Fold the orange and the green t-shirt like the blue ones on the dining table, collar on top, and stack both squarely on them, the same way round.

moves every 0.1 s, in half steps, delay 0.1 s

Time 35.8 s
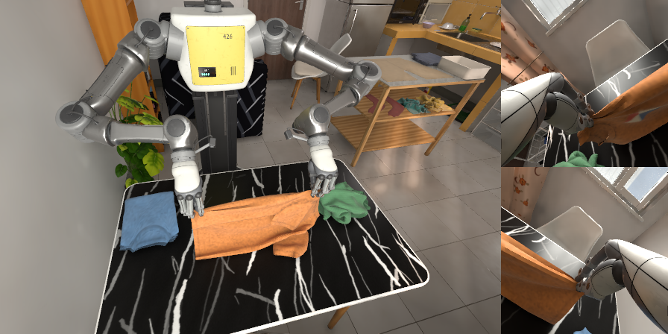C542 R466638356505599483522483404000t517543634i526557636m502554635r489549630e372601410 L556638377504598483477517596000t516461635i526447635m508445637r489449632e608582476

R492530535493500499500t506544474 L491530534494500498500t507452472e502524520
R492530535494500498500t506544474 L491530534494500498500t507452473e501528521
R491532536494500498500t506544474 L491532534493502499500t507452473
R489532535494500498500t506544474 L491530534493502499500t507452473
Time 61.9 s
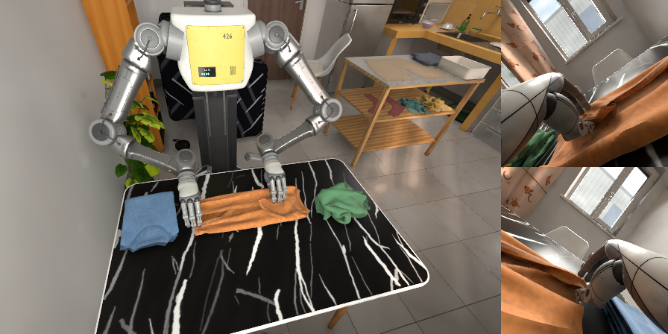C542 R459673370514581443519441421022t515531634i525569636m506569636r489569632e364634445 L529672398514581443481559579021t516468634i525431635m506431636r489431631e590626492

Lt501485495i499508498m500504498
Lt499497499i500502500m500501500r500502500
Lt498503502i500499501
Lt498505502m500499501r500502500
Lt498505502i500499501
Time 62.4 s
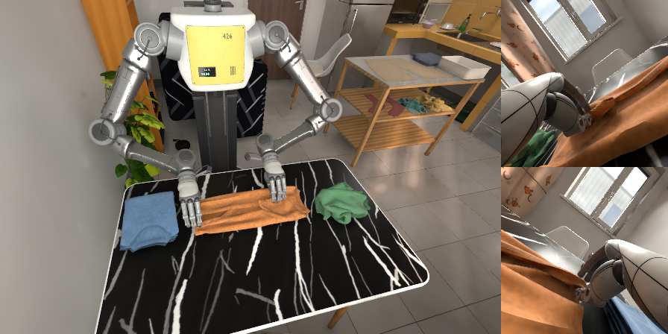C542 R459673370514581443519441421021t515532634i525569636m507569635r489569632e364634445 L529672398514581443481559579003t518455631i524437634m506436634r489437631e590626492

Lm500500501r500502500
Lt498509502i501496501m500497501r500494500
Lt498509502i501496501m500496501r500493500
Lt499507501r500494500
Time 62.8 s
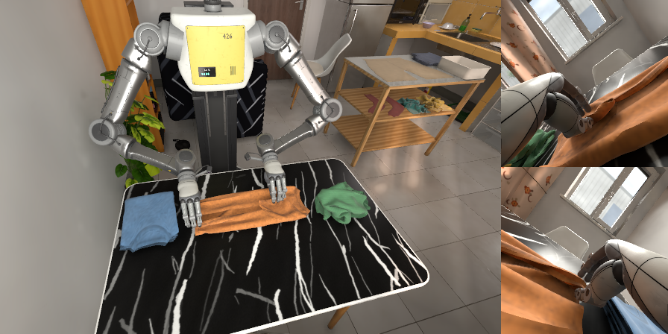C542 R459673370514581443519441421021t515532634i525569636m507569635r489569632e364634445 L529672398514581443481559579013t516463634i525434635m506434635r489435631e590626492

hold
hold
R502498501
hold
hold
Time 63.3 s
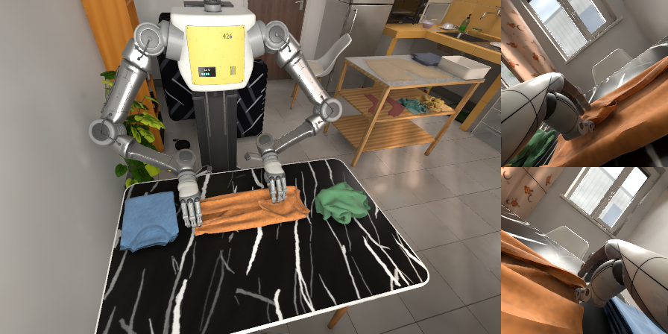C542 R459673370514581443519441421021t515532634i525569636m507569635r489569632e364634445 L529672398514581443481559579019t516468634i525432636m506431636r489431631e590626492

R499496504 L500498503
R497488510 L498490512
R495482519 L495482519499500502500
R494476523500502500500 L494478523
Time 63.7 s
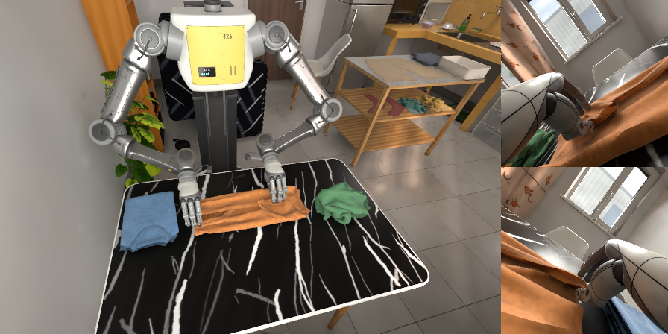C542 R459672371514581443519441421021t515532634i525569636m507569635r489569632e364634446 L528671399514581443481559579020t516468634i525432636m506431636r489431631e590626492

R493476525502502501500 L494476523502500501500
R495476522504500501500 L494476521504500501500
R495474519507500504500 L492476516507500501500e508490494
R496472517510500503500e493488486 L493474515510500503500
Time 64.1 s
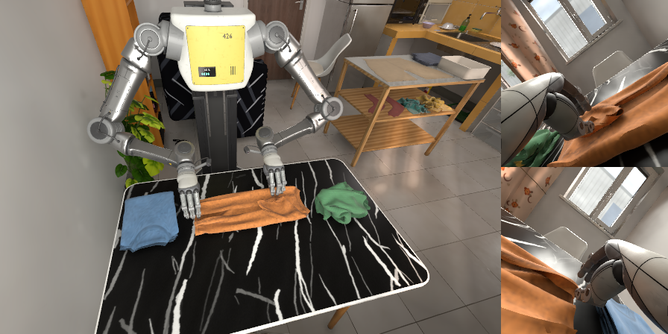C542 R458667376514581444519442421021t515532634i525569636m507569635r489569632e361633447 L527667403513581443481558579020t516468634i525432636m506431636r489431631e592626494

R496470517513500503500e496486483 L491472514513500503500
R497470516513500503500e496488486 L491470514513500503500
R497470516512500505500e499488486 L491470514512500502500
R496470517510500503500e499490486 L493472515512500502500
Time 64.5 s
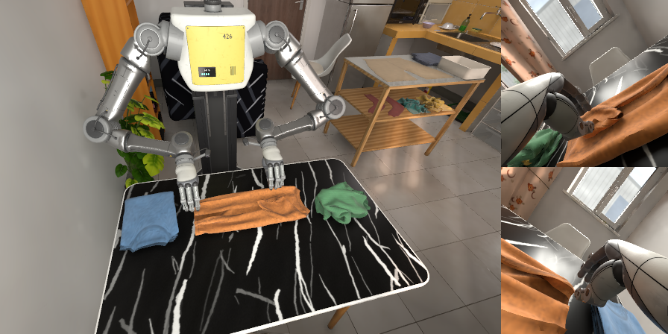C542 R457661380512587452520450416021t516532634i525569636m507569635r489569632e360631445 L525661407511587451480550584020t516468634i525432636m506431636r489431631e593623492

R496470517510500503500e500490484 L491472514513500503500
R497470516513500503500 L491472514513500503500
R496470515513500503500 L491472514512500502500
R495470516512500505500 L491472514512500502500
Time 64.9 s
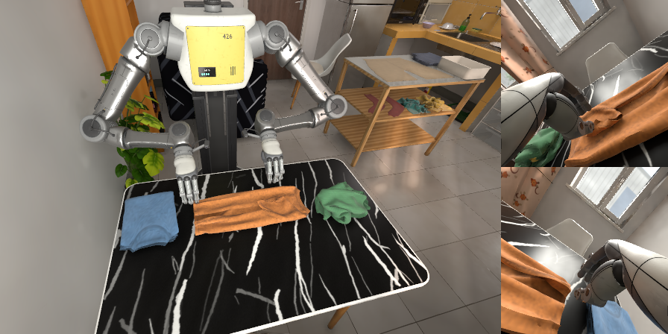C542 R456656383510590458521457412021t516532634i525569636m507569635r489569632e359628442 L524656410509590458479543588020t516468634i525432636m506431636r489431631e594622490

R496472517512500505500 L493474512512500502500
R498482512 L495484509509500502500
hold
L499498502
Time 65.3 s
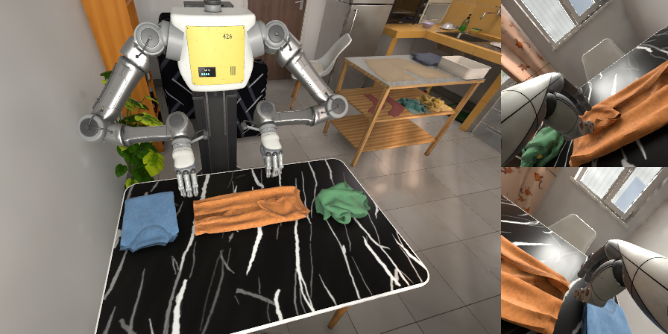C542 R455650387508594467522466409021t516532634i525569636m507569635r489569632e359627440 L522650413507594467478534592020t516468634i525432636m506431636r489431631e594621488

hold
R499498502502498501500t500499500i500501500m500501500r500502500 L497498497500502500500t500501500i500498500m500499500r500499500
R497496503505488504500t500497500i500503500m500503500r500503500 L484496482504512498500t500503500i500496500m500497500r500497500
R495496506506476505500 L469496462508524496500i500497500e501470454
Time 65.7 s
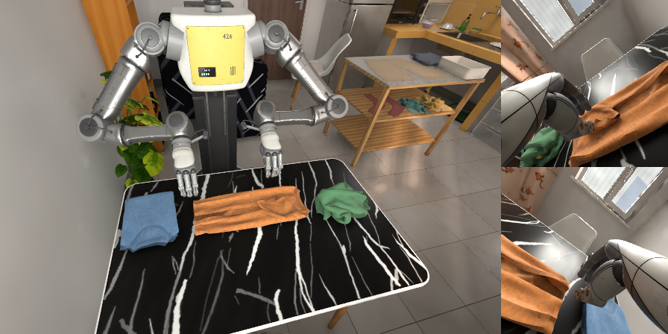C542 R455650387508594468524467409022t515532634i525569636m507570635r489570632e359626439 L521650412507594467480533592021t515468634i525431636m506431636r489430631e593621487

R492496506508470506500 L460494451510530498500e502462444
R492496506509468508500 L460494451511530499500e500462443
R492494506509468508500 L461494453511530499500
R492492506511468506500 L460492454511532499500
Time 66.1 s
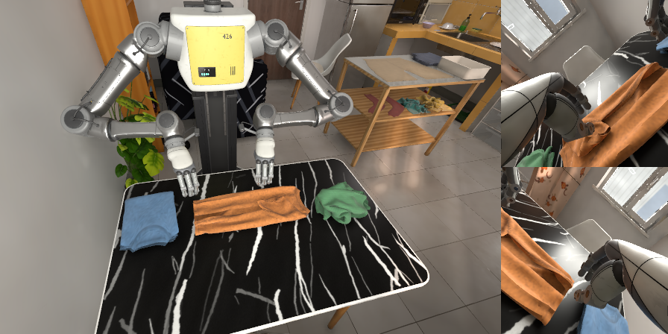C542 R454650388508597475545474415027t515529634i525572636m507572635r489572632e352617436 L513650402503597474501526597026t515470634i525428636m506428636r489428631e593614476

R492492506511468506500e469434477 L458492453511532499500
R494494508509468508500e473434476 L460492451511532499500
R495494506509468508500e479438478 L460492451510532498500
R495494506509468508500e482438478 L460492451510530498500
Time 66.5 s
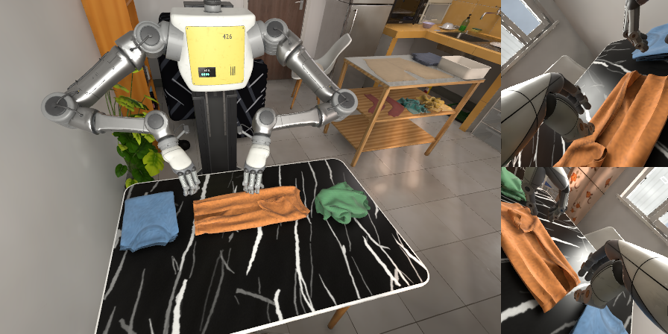C542 R453649389508598483563482425027t515529634i525572636m507572635r489572632e345604432 L505649393500598481521518596026t515470634i525428636m506428636r489428631e591606464

R495494506509468508500e486436476 L458494453511530499500
R494494508511468506500 L460494451511530499500
R494494508511468506500 L460492451511532499500
R495494506509468508500 L458494453511532499500
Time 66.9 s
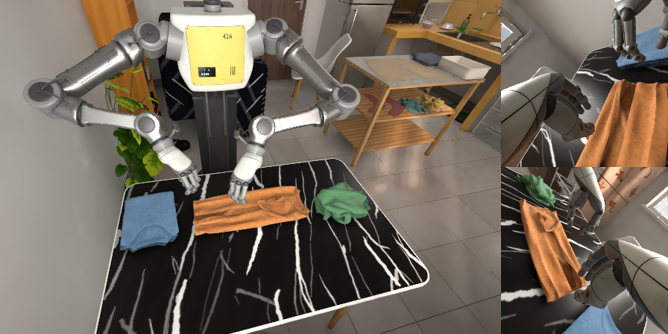C542 R451649391505600492582492443027t515529634i525572636m507572635r489572632e342591428 L495649381500600491546508589026t515470634i525428636m506428636r489428631e586596452

R495494506509468508500 L461492453511530499500
R496496507509468508500 L460494454508530499500
R502506504506470505500 L458506469504532501500e454462455
R507518504503470503500 L457518483502532501500e457476465
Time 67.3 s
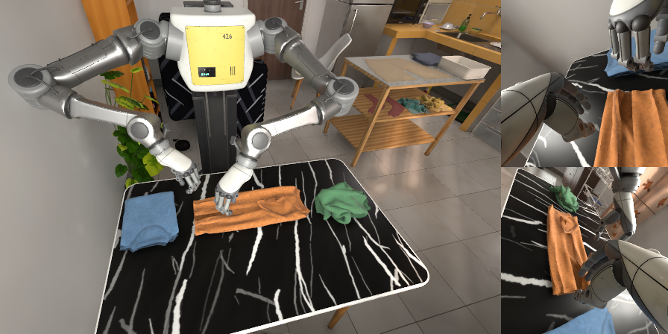C542 R450649392500600499593500464027t515529634i525572636m507572635r489572632e342579422 L486648371500600499565501576026t515470634i525428636m506428636r489428631e577585440

R512528505500468500500 L458528491500532500500e456486469
R512530505500468500500 L457530496500534500500
R512530502500468500500 L457530496499534502500
R513530503500468500500 L457530496499534502500
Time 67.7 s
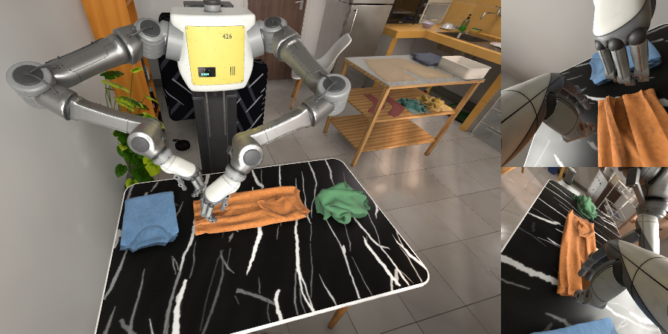C542 R452655393500600500599500487027t515529634i525572636m507572635r489572632e346576418 L476655369500600500582500557026t515471634i525428636m506428636r489428631e567580433

R512530505500468500500 L457530496500532500500
R512528505500468500500 L458528494500532500500
R512530505502468501500 L457528496499532502500
R510528503502470501500 L458526497499530502500
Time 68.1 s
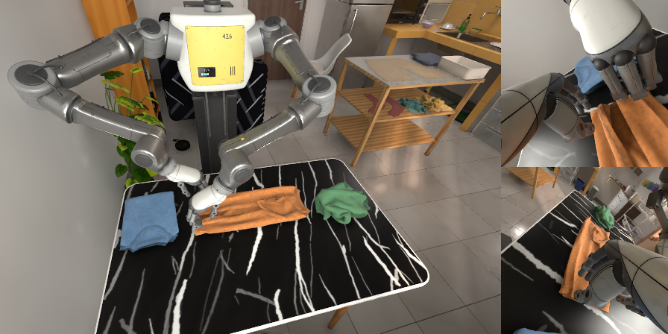C542 R454662393500600500599500512027t515529634i525572636m507572635r489572632e353573411 L466662367500600500594500535026t515471634i525428636m506428636r489428631e555579427

R509516502500482500500 L476516501500520500500
hold
hold
hold
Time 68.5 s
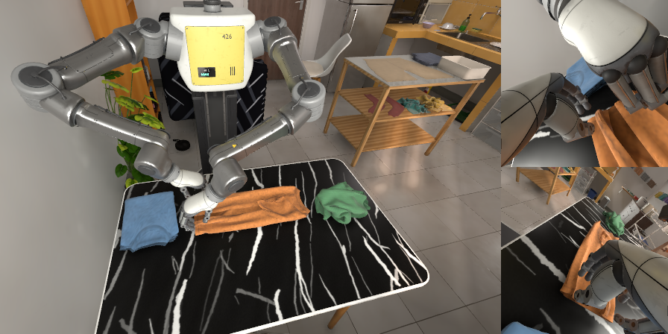C542 R455665393500600500597500523027t515529634i525572636m507572635r489572632e359572408 L462665366499600501597500523026t515471634i525428636m506428636r489428631e547583425

L502498501
hold
R500506503e511498493 L500504503
R502518504e514508493 L502516504
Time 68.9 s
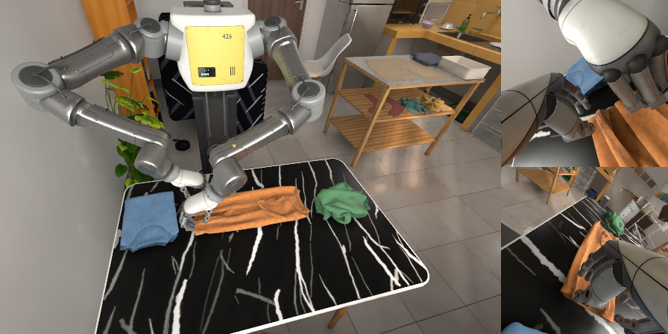C542 R455665393500600500597500523027t515529634i525572636m507572635r489572632e359572408 L462665366500600500597500524026t515471634i525428636m506428636r489428631e547583425

R505526504 L503528503e486516501
R503530505 L503530503498500499500
R502528504 L503528503
R503528505 L503530505
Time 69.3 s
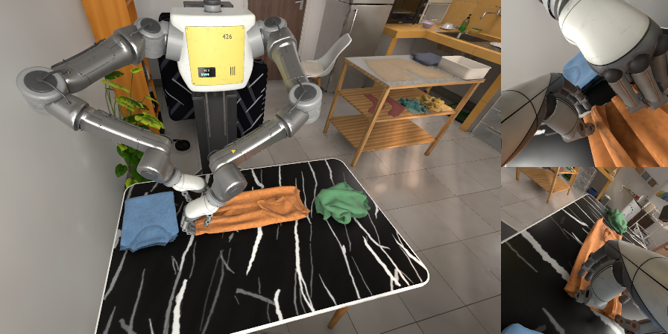C542 R456672393500600500597500523027t515529634i525572636m507572635r489572632e360575407 L462671366500600500597500523026t515471634i525428636m506428636r489428631e545585426

R503522505499498502500 L503522505
L502508504
hold
hold
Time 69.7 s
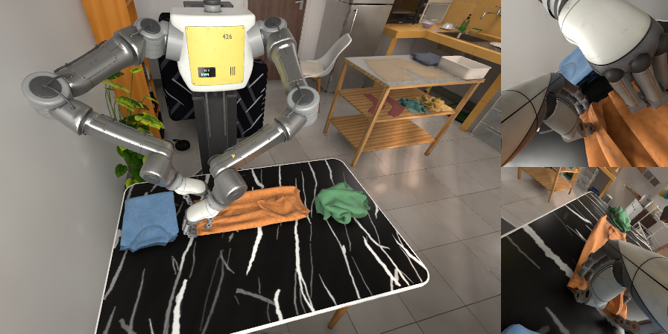C542 R456675393499600500597501523026t515529634i525572636m507572635r489572632e362578407 L462675366500600500597500524026t515470634i525428636m506428636r489428631e544588427

hold
hold
R503500503 L502498504
L503498505
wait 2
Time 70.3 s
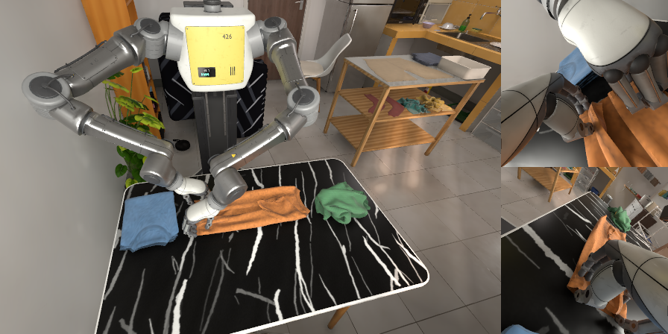C542 R456676393500600500597500523026t515529634i525572636m507572635r489572632e362578407 L463675367500600500597500524026t515470634i525428636m506428636r489428631e545588427

hold
L500500503
R502502504 L500502503
R503504503 L500502503
R502504501 L503502503
R500504503i500501500 L503502503
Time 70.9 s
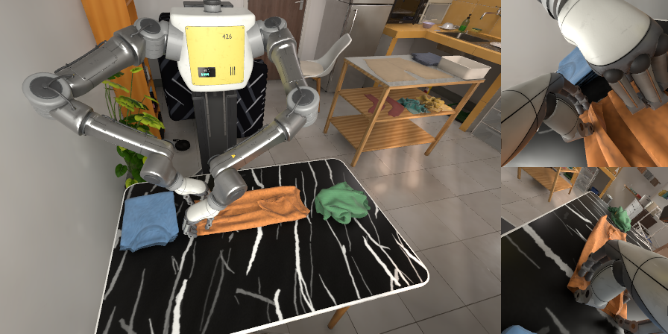C542 R456676393500600500597500523026t515529634i525571635m507572635r489572632e362578407 L463676367500600500597500524026t515471634i525429636m506428635r489428631e544589427

R500504503
L500504503
Ri500502500
R500504503
hold
Lm501499500
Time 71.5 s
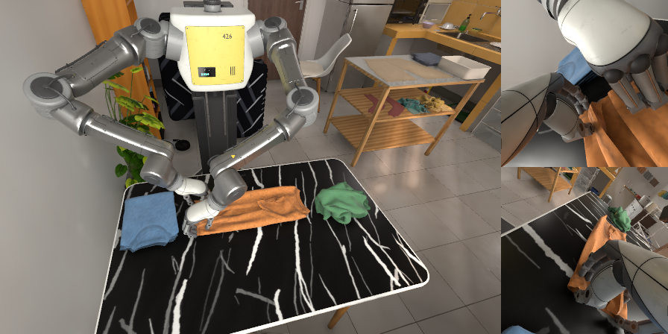C542 R456676393500600500597500523026t515529634i525571635m507571635r489572632e362579407 L462676367500600500597500523026t515471634i525429636m506429635r489428631e544589427

R500504503i501502501
Li500499499
Rm500502501 Lt500499500
Ri500503501
hold
Rt501504500i500499501m500497501r500496500 Lt501497500i500501501m499503500r500503500
Rt501506500i500497500m500495500r500494500 L503504503t501495500i500502501m499504500r500505500
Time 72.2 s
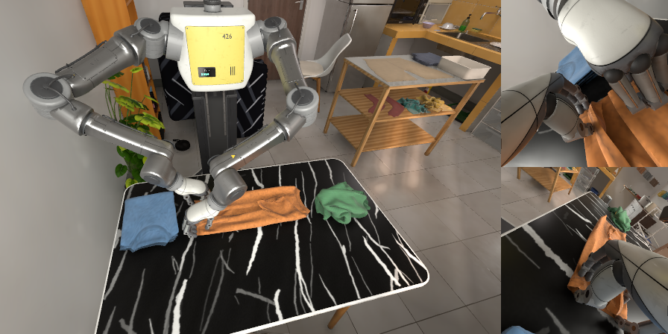C542 R456676393500600500597500523026t515529634i525571635m506571635r489572632e362579407 L463676367500600500597500524026t515471634i525428635m507429635r489428631e544589427

Ri500496500m500495500r500494500 Li500503500m500504500r500505500
R499506502t501505500i500495500m500494500r500494500 Lt501495500i500505500m500504500r500505500
Rt501505500m500495500r500494500 Lt501495500m500504500r500505500
Rt501505500i500496500m500495500r500494500 Lt501495500i500504500m500504500r500505500
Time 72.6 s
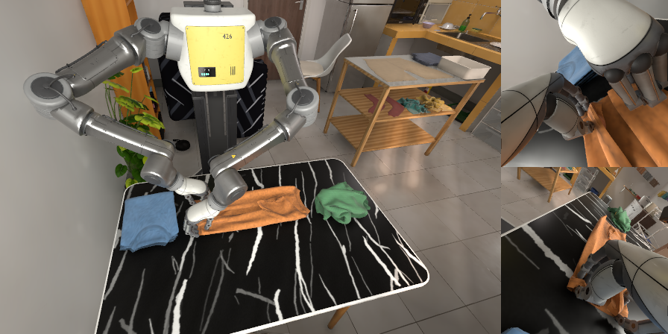C542 R457676394500600500597500524014t516536635i525566635m507565636r489564632e362579407 L463676367500600500597500524018t516467635i525432635m506434635r489435631e544589427

Rt501505500i500495500m500494500r500494500 L500504503t501494500i500505500m500504501r500505500
Rt501506500i500495500m500494500r500494500 Lt501496499i500505500m500504500r500505500
Rt501506500i500495500m500494500r500494500 Lt500498499i500505500m500505500r500505500
R499504502t501507499i500494500m500493499r500494499 Li500506500m500506500r500505500
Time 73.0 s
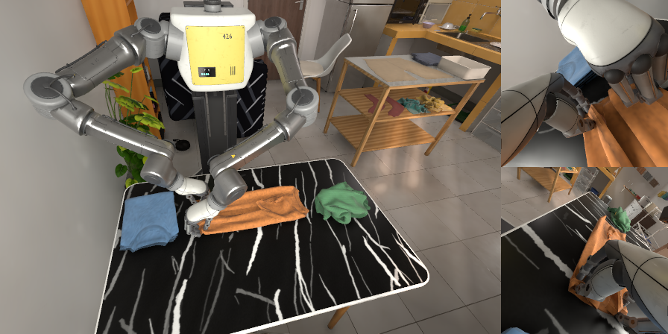C542 R457676394500600500597500524006t517539635i525562636m507561636r489557632e362579407 L463676367500600500597500523011t516465635i525437636m506438636r489440631e544589427

Rt501508499i500494500m500498499 Li500506500m500505500r500505500
Rt501504499i500492499 L503502503i500507500m500506500r500505500
R497506503t501506498m500496498 L503504503i500507499m500506500
Rt503522492i497488495m499491497 Lm500506500
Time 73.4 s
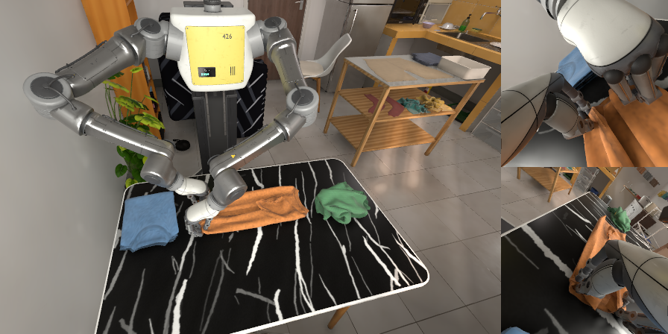C542 R457676393500600500597500523002t517541636i526558637m507560636r489551631e362578407 L462676367500600500597500523006t516466634i525443636m507444636r489447632e544589427

Rt505538482i494480490m499486494 Lt502481494i497510496m499504497
Rt507548472i493474486m498483492 Lt504464485i494518491m499509494
Rt507547472i493474486m498484491 Lt506454476i493524487m499512492
Rt507546472 Lt506457476
